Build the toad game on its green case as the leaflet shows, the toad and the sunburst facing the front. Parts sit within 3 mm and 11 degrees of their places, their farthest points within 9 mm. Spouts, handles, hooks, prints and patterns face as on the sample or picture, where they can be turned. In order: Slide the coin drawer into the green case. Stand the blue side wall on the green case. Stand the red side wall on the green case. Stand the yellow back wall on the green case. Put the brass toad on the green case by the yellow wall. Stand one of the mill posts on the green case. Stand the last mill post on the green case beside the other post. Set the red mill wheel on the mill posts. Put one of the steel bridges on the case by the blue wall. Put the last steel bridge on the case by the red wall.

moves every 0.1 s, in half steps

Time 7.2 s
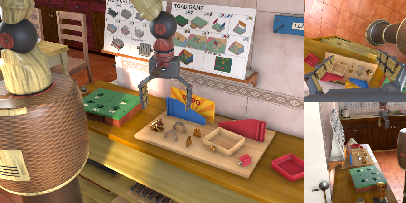C527 R506626480500600500404500528132e439478497

R498496500
B499499500
B495495500
R498498498 B489490500
B483485500
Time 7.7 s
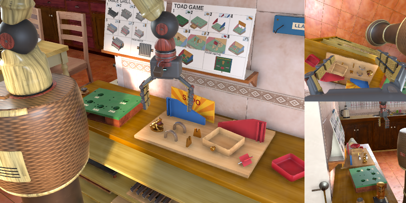C527 R508626477500600499404500528132e441478494

B479481501
B475477501
B472474500
B469472500
B468471501
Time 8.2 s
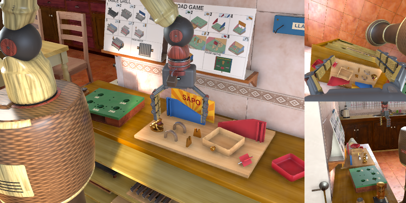C527 R517626459500600500404500528132e449478478

B467471501
B468471500
B469472500
B472474501
B475477501
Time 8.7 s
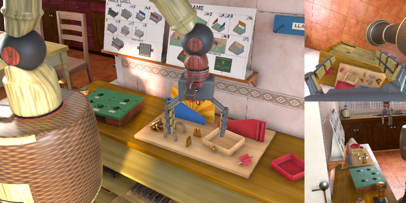C527 R527626439500600500404500527132e459478458

B479480500
B483484500
B488489500
B493494500
hold
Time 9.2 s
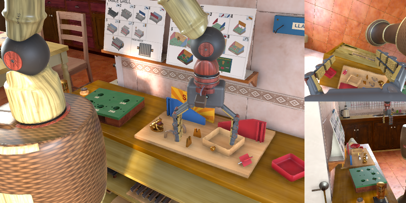C527 R531626430500600500404500527132e464478448

hold
hold
hold
hold
hold
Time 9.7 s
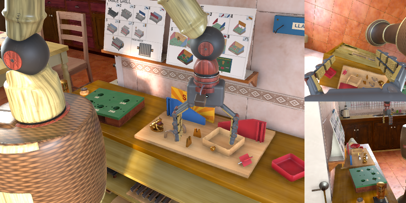C527 R531626431500600500404500527132e464478448

hold
hold
hold
R498500500
R498506500e506512498
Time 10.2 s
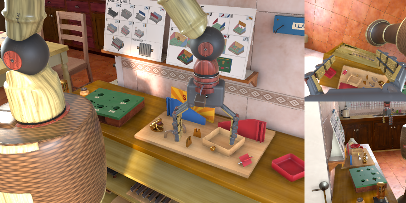C527 R531626431500600500404500527132e464478448

R498516500e504522498
R496524498e502532500
R498532498e502540498
R498540500e506546498
R498548500e510548499
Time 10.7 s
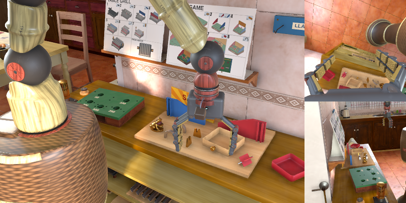C527 R531636431500600500404500527132e465487448

R498546500e510548499
R498540500e506544498
R496536500e504542498
R496534500e502540498
R496536498e504542498
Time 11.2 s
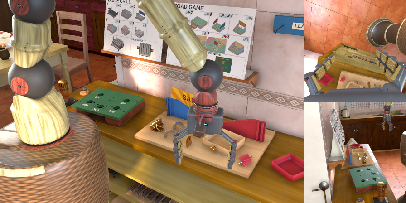C527 R531647431500600500404500527132e465498447

R498536498e504542498
R498536500e504542498
R498534500e502540500
R498536500e504542498
R498536500e504542498
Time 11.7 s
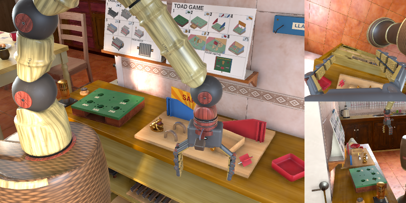C527 R531659431500600500404500527132e465508447

R498536500e504542498
R498534500e502540498
R496534500e502540498
R496536500e504542498
R498536498e504542498
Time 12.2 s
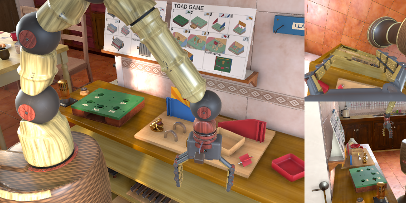C527 R531669431500600500404500527132e465519447

R498536498e504542498
R498534500e504540498
R498532500e504538500
R498530500e502538500
R498534500e504540498
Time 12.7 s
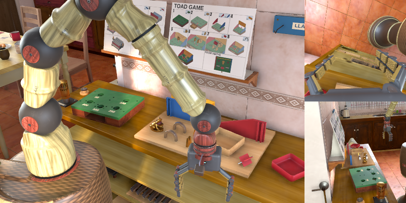C527 R531679431500600500404500527132e465529447

R498534500e504540498
R498534500e504540498
R498532500e502538500
R498526500e500536500
R498516498e496528500
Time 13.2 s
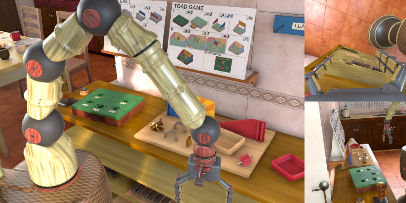C527 R531688431500600500404500527132e465539448

R498506498
hold
hold
hold
hold
R498498502500500500460
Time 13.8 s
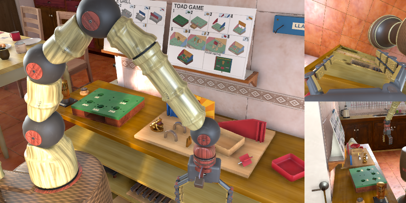C527 R531688431500600500404500527132e464540448

R502494508500500500460
R507490518500498500460
R518486539500490500500
R525484559500480500500
R530480578500472500500
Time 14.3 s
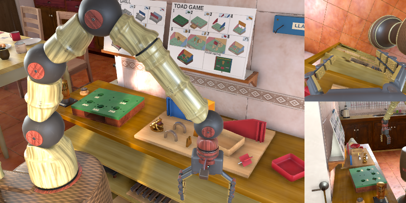C527 R535686439500600499402500520132e465540452

R533476588502466500500
R533472592502464500500
R531472592502464498460
R529472592502464498460
R529474590502464500460
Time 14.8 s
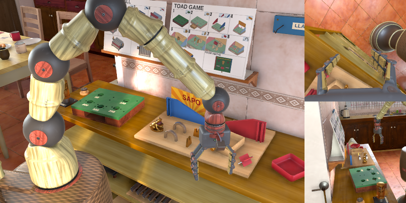C527 R544680464500600499401500487102e467540463

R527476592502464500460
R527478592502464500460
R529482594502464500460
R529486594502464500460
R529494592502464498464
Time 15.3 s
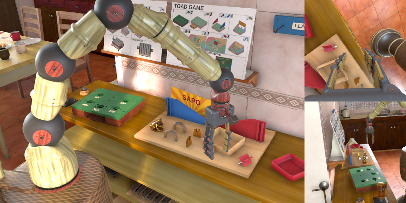C527 R553675490499600499411499454056e471543474

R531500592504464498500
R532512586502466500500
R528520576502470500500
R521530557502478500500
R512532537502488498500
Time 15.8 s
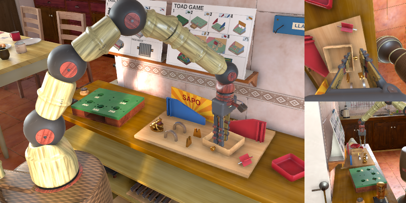C527 R561680512499600499428499431029e479551485

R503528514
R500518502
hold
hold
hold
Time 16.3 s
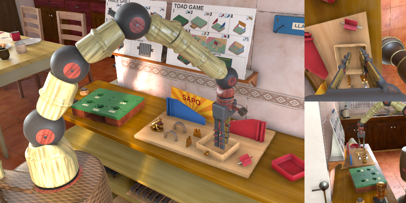C527 R562685514500600500429500429029e481554487

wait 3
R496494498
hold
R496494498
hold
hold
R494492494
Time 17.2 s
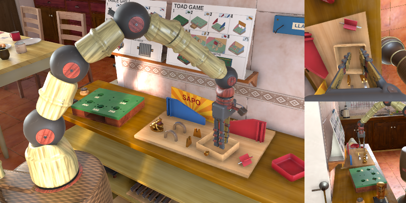C527 R562684514500600500429500430029e481554487

R489486489
R477482477
R468486466
R468500466
R475510475
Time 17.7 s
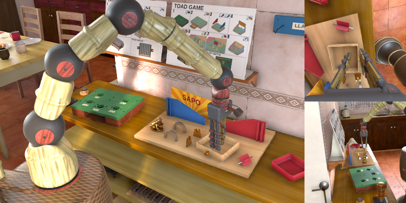C527 R556682508500600500429500430029e476549483

R487514487500502500500
R494514496
R496518500500500500500
R498522500
R498524498
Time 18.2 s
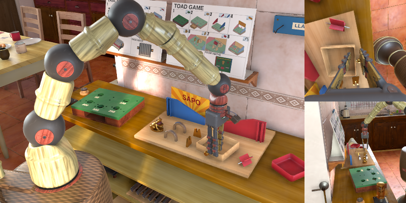C527 R554688506500600500429500430029e478551483

R498526498
R496522498
R498514500
R498504500
hold
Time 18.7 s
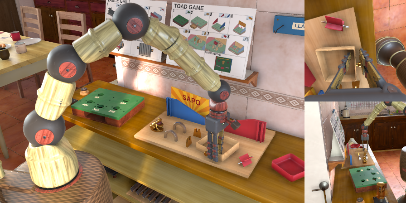C527 R555694506500600500429500430029e480554484

hold
R496498498500500500471
hold
hold
hold
hold
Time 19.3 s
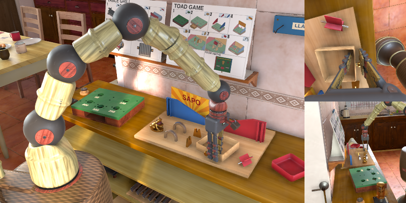C527 R554694506500600500429500430022e480554484

hold
hold
hold
hold
hold
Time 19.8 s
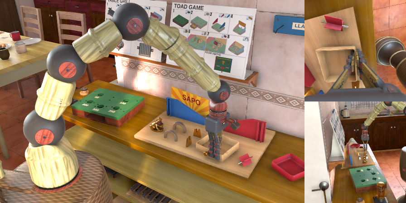C527 R554694506500600500429500430004e480554484

hold
hold
hold
hold
R498484500
R498470500
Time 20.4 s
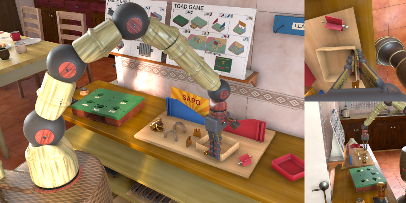C527 R554693506500600500429500430004e480553484

R492450508
R479436517
R456434532
R435444547502498500500
R421458556502496500500
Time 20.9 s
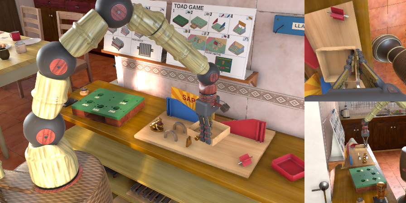C527 R544678515501600500429501429004e469544485

R411468557500494500500
R405476553500494502500
R403482551502494502500
R401486549502494502500
R399486547502494502500
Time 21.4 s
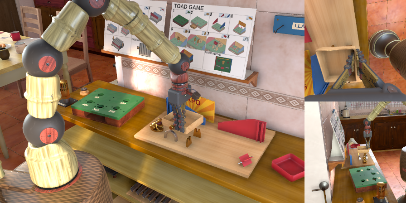C527 R521674528501600500433501426004e452536488

R398486545502494502500
R396488541502494502500
R396490539500494502500
R396492539500494502500
R396492539502494502500
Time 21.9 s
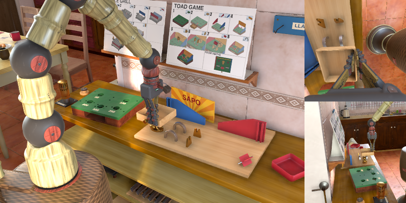C527 R491672541501600500438500422004e437530489

R394492537502494502500
R392494532502494502500
R392496530502494502500
R392496530502494502500
R392496530502494502500
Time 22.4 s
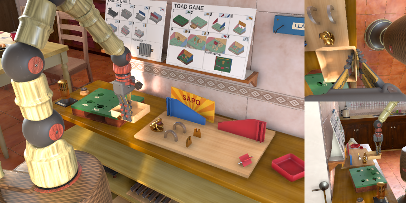C527 R465671549501600500442501419004e424527488

R392500528502494502500
R392502526502494502500
R393504524500494502500
R393508522500494504500
R393514520502494504500
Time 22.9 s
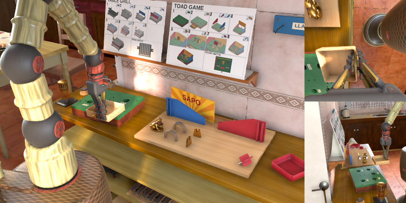C527 R433673558502600499447500415004e415527489

R395518519502494504500
R397526517502494502500
R403538517502496502500
R419552514
R439562509
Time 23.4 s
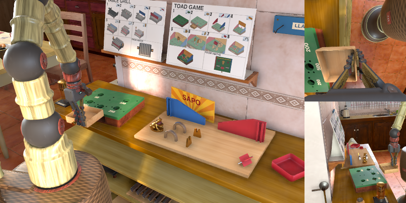C527 R409682562502600500450501414004e407530498

R470564508
R494556508
R508538508
R510520509
R506506504502498500500
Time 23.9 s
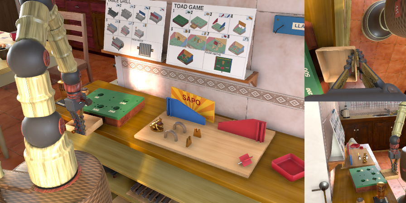C527 R406696565500600500450500414004e406537510

hold
hold
hold
hold
R502498500
R504498500
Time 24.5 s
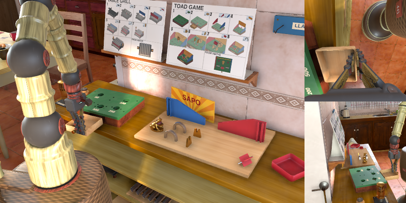C527 R406696565501600500450501413004e406537510

R504496498
hold
hold
hold
R500498502
